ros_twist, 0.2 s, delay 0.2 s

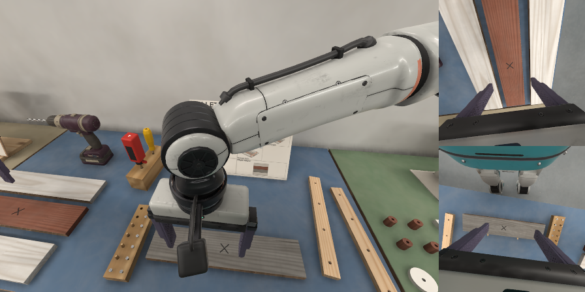R 294 26 211, 0 0 -100, 12 99 0, 128. L 471 708 117, 3 25 -97, -99 12 0, 107. Base. Head 0 40. Camera 155 0 576, 77 0 -64, 0 -100 0

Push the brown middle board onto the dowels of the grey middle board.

right_twist: {linear: {x: 0.000, y: 0.000, z: 0.000}, angular: {x: 0.00, y: 0.00, z: 0.00}}
right_gripper: {position: 0.128}
left_twist: {linear: {x: 0.000, y: 0.000, z: 0.000}, angular: {x: 0.00, y: 0.00, z: 0.00}}
left_gripper: {position: 0.107}
cmd_vel: {linear: {x: 0.000, y: 0.000}, angular: {z: 0.00}}
head: {pan: 0.00, tilt: 0.00}
